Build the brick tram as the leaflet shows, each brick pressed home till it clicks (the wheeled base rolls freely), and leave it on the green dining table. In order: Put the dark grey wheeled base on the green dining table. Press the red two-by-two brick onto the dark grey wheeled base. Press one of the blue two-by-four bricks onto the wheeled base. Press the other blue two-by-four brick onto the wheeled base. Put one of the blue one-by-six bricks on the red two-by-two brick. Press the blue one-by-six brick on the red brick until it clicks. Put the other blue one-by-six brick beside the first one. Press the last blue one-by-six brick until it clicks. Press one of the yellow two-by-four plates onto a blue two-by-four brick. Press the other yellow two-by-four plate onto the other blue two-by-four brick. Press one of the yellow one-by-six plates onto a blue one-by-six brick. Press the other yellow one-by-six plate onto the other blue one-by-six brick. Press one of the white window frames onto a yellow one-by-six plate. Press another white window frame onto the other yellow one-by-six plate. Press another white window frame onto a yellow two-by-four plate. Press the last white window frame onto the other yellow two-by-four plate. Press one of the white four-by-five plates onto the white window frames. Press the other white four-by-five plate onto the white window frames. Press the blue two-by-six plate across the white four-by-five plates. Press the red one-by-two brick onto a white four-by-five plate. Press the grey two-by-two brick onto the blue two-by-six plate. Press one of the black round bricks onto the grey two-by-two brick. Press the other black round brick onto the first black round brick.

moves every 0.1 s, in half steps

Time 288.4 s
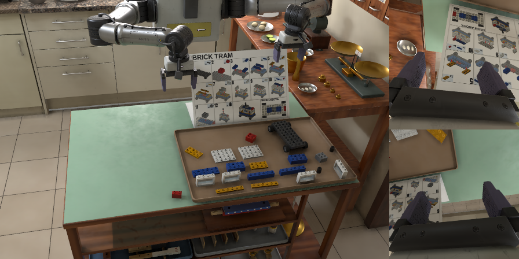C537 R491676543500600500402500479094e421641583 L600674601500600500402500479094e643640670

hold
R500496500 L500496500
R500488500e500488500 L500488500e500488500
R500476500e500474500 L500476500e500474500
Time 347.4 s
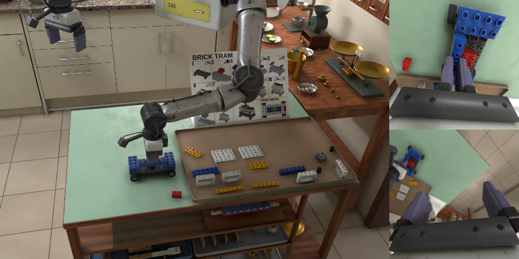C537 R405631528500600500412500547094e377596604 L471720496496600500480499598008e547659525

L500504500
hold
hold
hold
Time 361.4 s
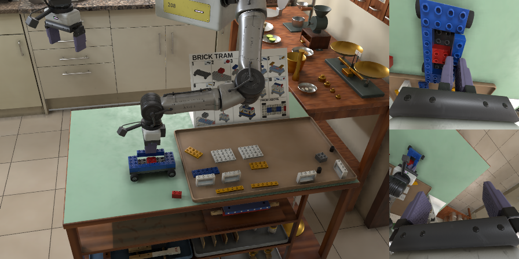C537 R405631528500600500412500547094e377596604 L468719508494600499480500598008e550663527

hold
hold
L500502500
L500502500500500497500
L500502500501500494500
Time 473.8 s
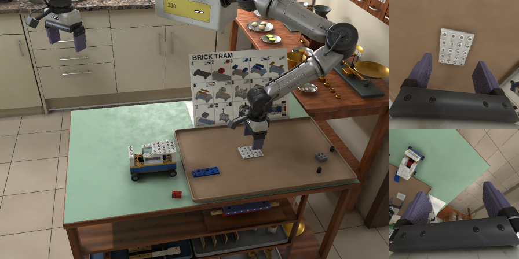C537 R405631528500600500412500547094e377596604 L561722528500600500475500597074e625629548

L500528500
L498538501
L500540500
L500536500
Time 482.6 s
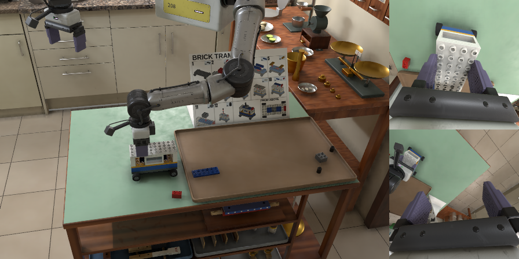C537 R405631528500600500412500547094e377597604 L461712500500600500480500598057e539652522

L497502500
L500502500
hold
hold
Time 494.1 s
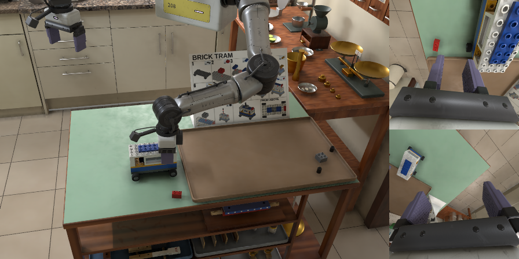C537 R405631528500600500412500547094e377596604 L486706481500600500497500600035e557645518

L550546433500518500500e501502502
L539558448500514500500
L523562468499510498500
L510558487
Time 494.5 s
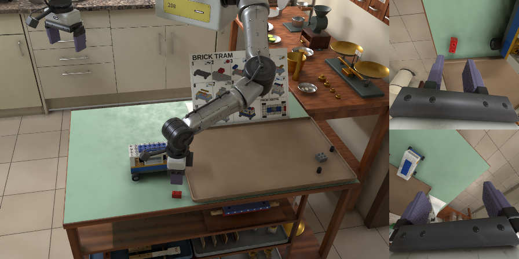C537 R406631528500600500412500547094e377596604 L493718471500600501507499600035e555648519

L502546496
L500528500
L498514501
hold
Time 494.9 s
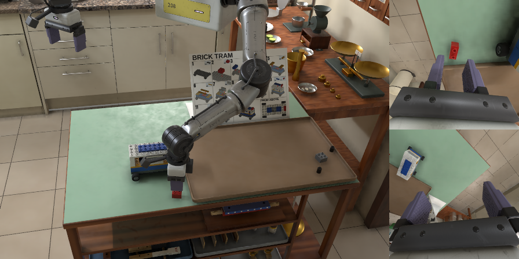C537 R405631528500600500412500547094e377596604 L493724471501600500507500600035e553651520

hold
hold
L499512498500500500496
L499528498
L497538500500498500500
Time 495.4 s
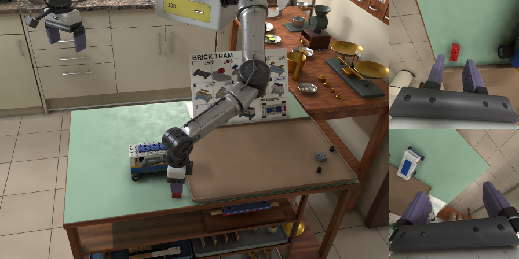C537 R405631528500600500412500547094e377596604 L493726471501600500507500600031e551652521

L498538501
L500534500
L500528500
L500520500
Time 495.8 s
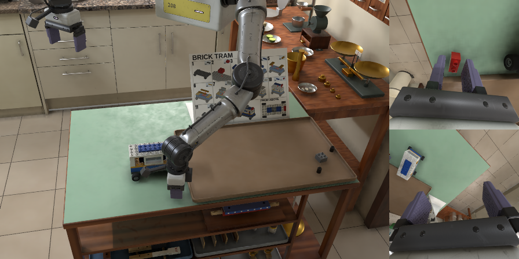C537 R405631528500600500412500547094e377596604 L493733471501600500506500600031e547656523

L500512500
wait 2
L500500500
hold
L500500500500500500469
hold
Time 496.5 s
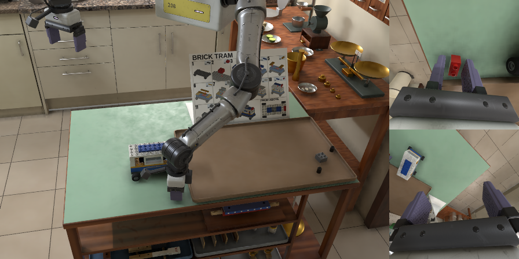C537 R405631528500600500412500547094e377596604 L493735471501600500506500600031e546656524

hold
hold
hold
hold
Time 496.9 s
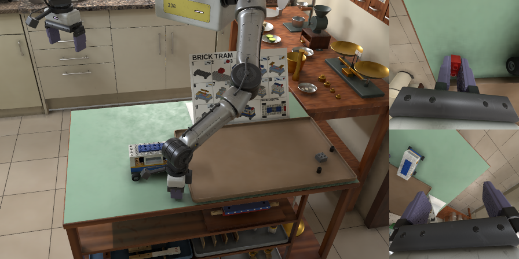C537 R405631528500600500412500547094e377596604 L493735471501600500506500600015e546656524

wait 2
L500498500
L498480501
L497460502500502500500
L489446506500516500500
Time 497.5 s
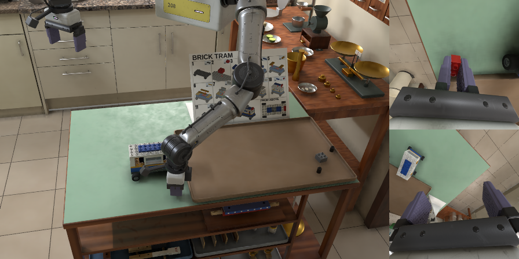C537 R405631528500600500412500547094e377596604 L492731471501600500506500600014e549655522

L480444513500530500500e518470484
L470446520500538500500e509470486
L468450524500538500500e500478487
L465454526502538499500e496480491
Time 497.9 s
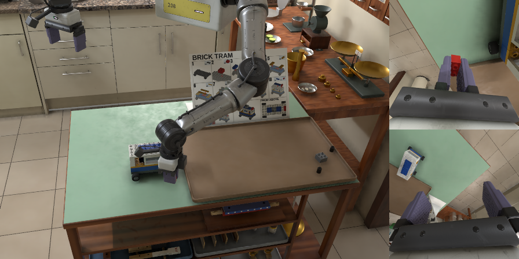C537 R405631528500600500412500547094e377596604 L487719475500600499531501595014e551649520

L462456526502538499500e492480493
L460458527500538500500e487480492
L458458527500538500500
L459458528500538500500
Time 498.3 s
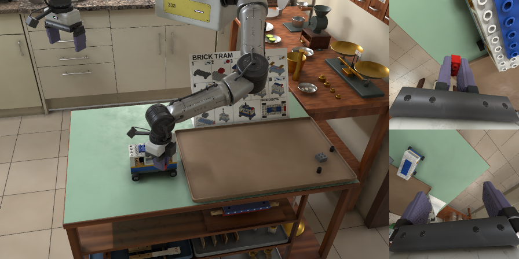C537 R406631528500600500412500547094e377596604 L479710481501600499556500583014e549645518

L460458527500538500500
L462458526500538500500
L460460527502538499500
L457460530500538500500
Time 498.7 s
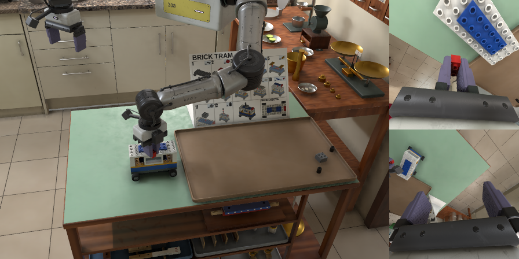C537 R406631528500600500412500547094e377596604 L470701487501600499577500564014e545641517

L457462530500538500500
L457464530500538500500
L456468531500538500500
L452482533500538500500
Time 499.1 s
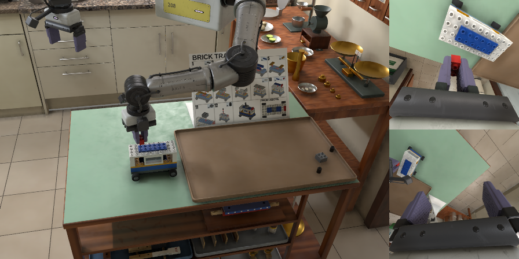C537 R405631528500600500412500547094e377596604 L461694493500600499592500540014e539638517

L452502533500536500500
L465534524500526500500
L481560514500514500500
L492562506500506500500e484522512
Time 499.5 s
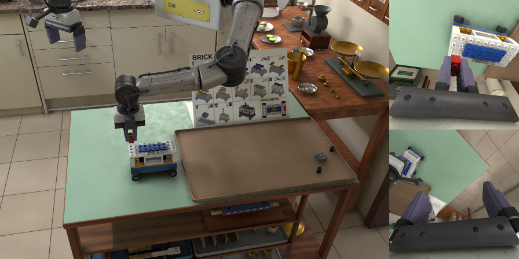C537 R405631528500600500412500547094e377596604 L454699498501600499598500521014e532640519

L497548502
L499528498
L502518499
L500510500
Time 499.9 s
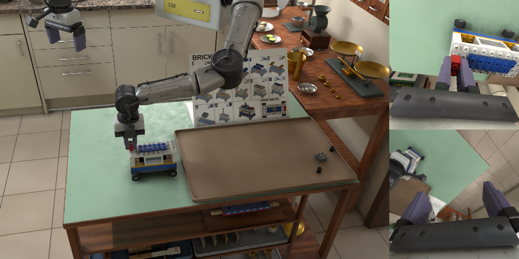C537 R405631528500600500412500547094e377596604 L453707498500600499598500520014e530643520

hold
hold
hold
L500502500
L500504500
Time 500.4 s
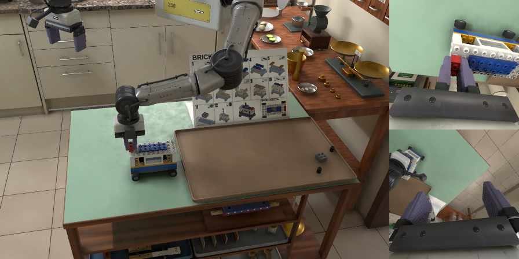C537 R405631528500600500412500547094e377596604 L453707498500600499598500520014e530643521

L500506500
hold
L501504502
L501504502
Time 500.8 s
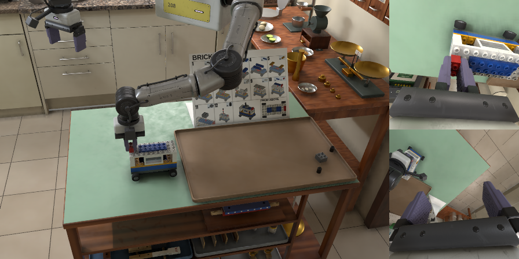C537 R405631528500600500412500547094e377596604 L453708498500600499598500520014e530644521

hold
hold
L501506502
L504508502
L504512502
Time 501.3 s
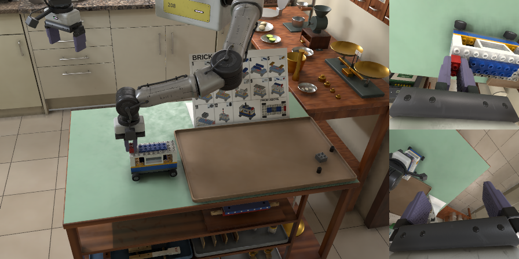C537 R405631528500600500412500547094e377596604 L453709499500600499598500520014e530644521

L504512505
L504510505
hold
L500508503
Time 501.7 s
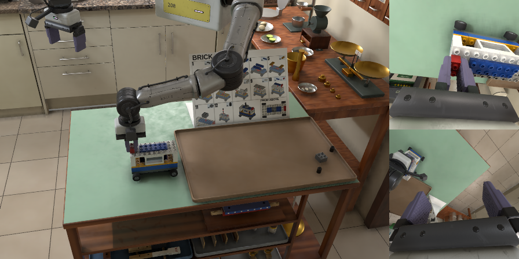C537 R405631528500600500412500547094e377596604 L454709499500600499598500520014e530645521

L497504500
L497502500
hold
hold
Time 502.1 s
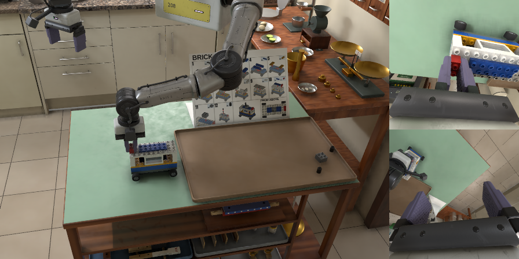C537 R405631528500600500412500547094e377596604 L453709499500600499598500520014e530645521

L500500500500500500511
hold
hold
hold
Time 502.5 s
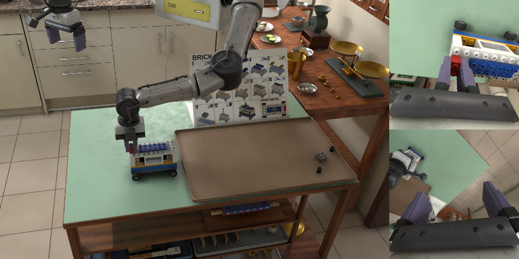C537 R405631528500600500412500547094e377596604 L453709499500600499598500520020e530645521

hold
hold
L502490499
L504470499
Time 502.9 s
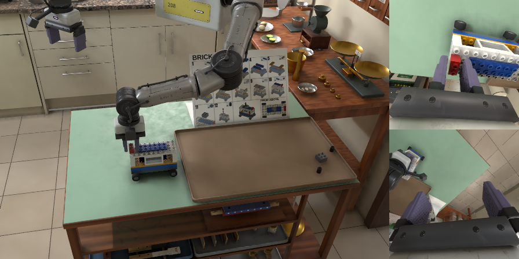C537 R405631528500600500412500547094e377596604 L453708499500600499598500520025e530644521

L524456502
L559460508500498500500
L591478512
L607496513502496499500
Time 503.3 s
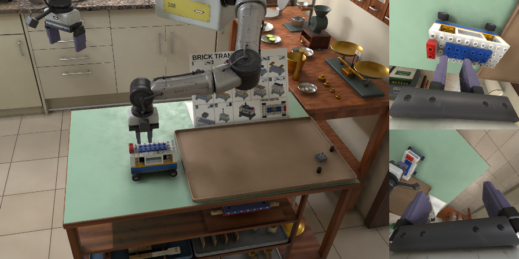C537 R406631528500600500412500547094e377596604 L467701500500600498598500521025e543641517

L610506513e610492493
L611510515502496499500
L611510515
L612512516501496502500
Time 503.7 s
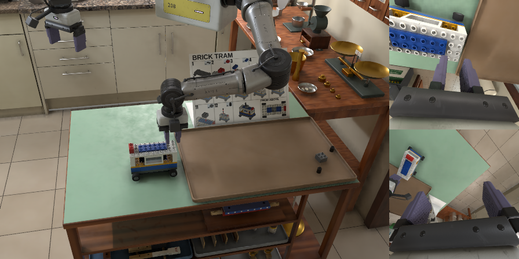C537 R405631528500600500412500547094e377596604 L491703503500600499597500524025e566640517

L611512515501496502500
L611512515502496499500
L611510515502496499500
L609512516
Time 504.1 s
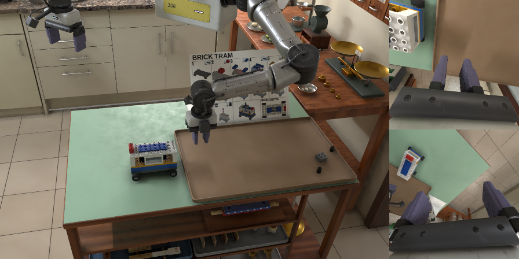C537 R405631528500600500412500547094e377596604 L514705506500600499596500527025e589638523

L611512515500496500500
L610510513
L610510513500496500500
L611510515500496500500
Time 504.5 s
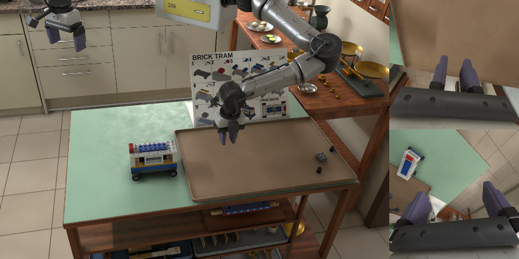C537 R405631528500600500412500547094e377596604 L538707509500600499596501529025e608633532

L611510515500496500500
L610510513502496499500
L610512513502496499500
L609510516
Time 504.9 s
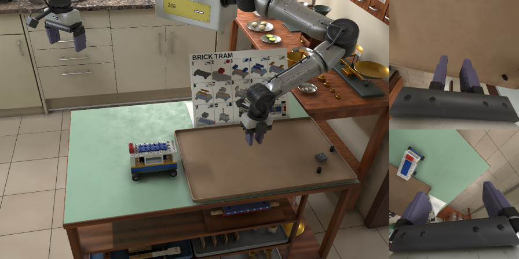C537 R405631528500600500412500547094e377596604 L561710512500600499595500532025e623625544

L610510517500496500500
L611510515
L610510513500496500500
L610510513500496500500
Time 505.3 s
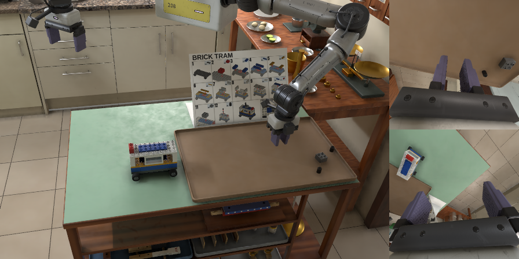C537 R405631528500600500412500547094e377596604 L585712515500600499594500534025e633616556

L611510515500496500500
L611510515500496500500
L610510513e520472537
L610510513500496500500e518478537
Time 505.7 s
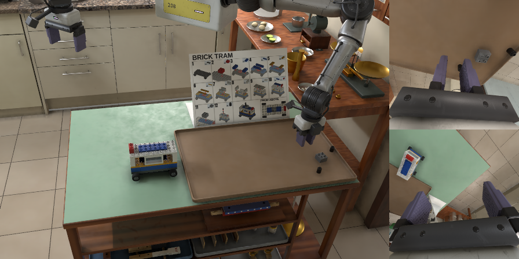C537 R405631528500600500412500547094e377596604 L608714518500600500593500536025e638608564

L602514513
L592522513499496498500
L570528510
L539534506
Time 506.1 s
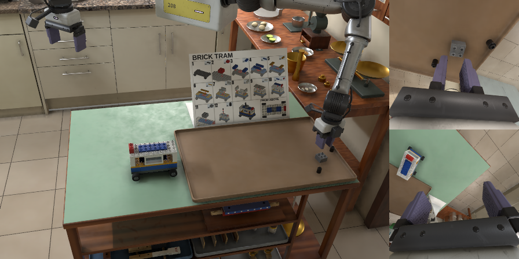C537 R406631528500600500412500547094e377596604 L626719520500600499592500539025e639606568

L516530501
L503516500
hold
hold
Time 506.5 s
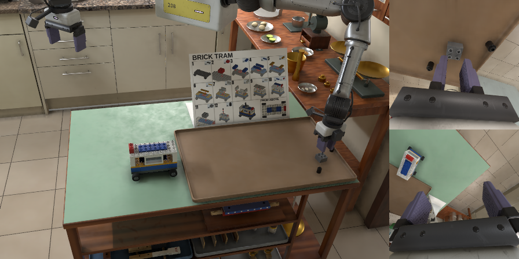C537 R405631528500600500412500547094e377596604 L627722521500600499592500538025e638608566

hold
L500508500502500499522
L500514500
L498518501
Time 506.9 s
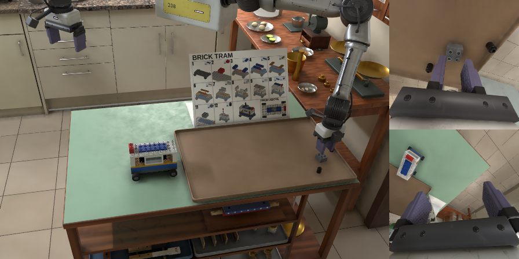C537 R405631528500600500412500547094e377596604 L627724521501600500592500538034e638609565

L498518501
L500518500
L500516500
L500516500
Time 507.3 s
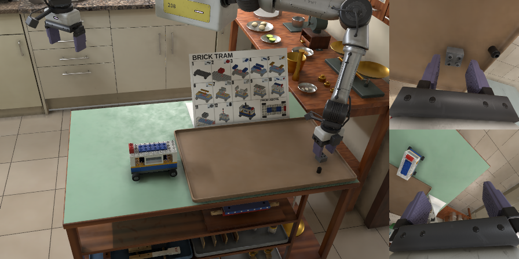C537 R405631528500600500412500547094e377596604 L627728521501600500592500538047e637611563

L500518500
L500524500
L500528500
L500522500
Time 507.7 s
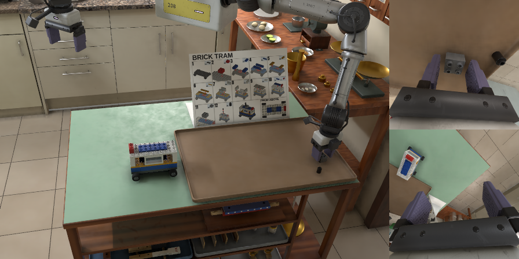C537 R405631528500600500412500547094e377596604 L627733521501600500592500538047e636615560

L500514500
hold
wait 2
L500500500500500500460
L500500500500500500460
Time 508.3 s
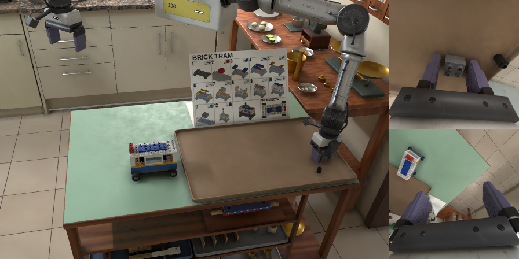C537 R405631528500600500412500547094e377596604 L627734521501600500592500538047e635616559

L500500500500500500460
hold
L500500500500500500460
L500500500500500500465
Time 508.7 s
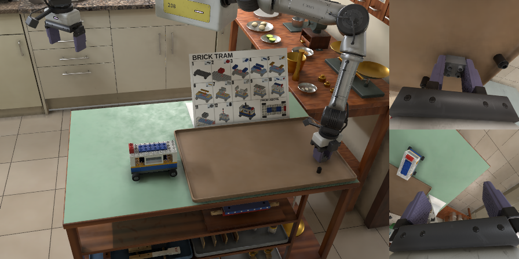C537 R405631528500600500412500547094e377596604 L627734521501600500592500538031e635616559

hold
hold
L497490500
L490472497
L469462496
